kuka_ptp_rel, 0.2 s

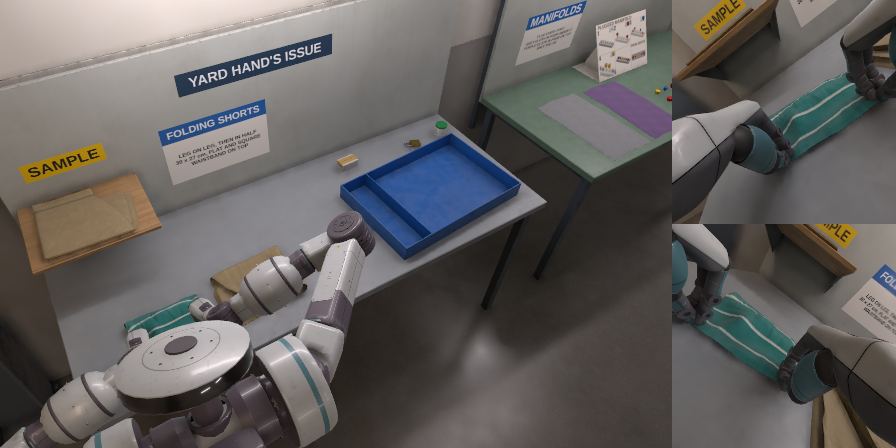R joints 121 50 -121 136 -161 70 -80, 593 -115 838, 16 1 -99, 98 13 16, 0, tips 21 58 149, 30 68 153, 6 65 151. L joints 76 46 -72 136 14 -91 77, 584 82 840, 16 1 -99, -99 2 -16, 0, tips 21 -58 152, 33 -65 155, 6 -62 154. Torso joints 416. Base. Camera -400 28 2328, 57 -38 -73, -53 -85 2

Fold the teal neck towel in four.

R: PTP_REL {A1 0.98, A2 0.08, A3 0.37, A4 0.58, A5 2.47, A6 0.27, A7 -0.82}
R: SET_thumb({thumb_x -2.0, thumb_y -21.6, thumb_z 11.0})
R: SET_index({index_x 1.0, index_y 14.0, index_z 7.2})
R: SET_middle({middle_x -0.2, middle_y 6.5, middle_z 3.9})
L: PTP_REL {A1 0.47, A2 0.09, A3 0.87, A4 0.54, A5 2.29, A6 -0.81, A7 -0.30}
L: SET_thumb({thumb_x -3.1, thumb_y 24.0, thumb_z 11.2})
L: SET_index({index_x 1.9, index_y -15.7, index_z 7.2})
L: SET_middle({middle_x -0.8, middle_y -9.6, middle_z 4.1})
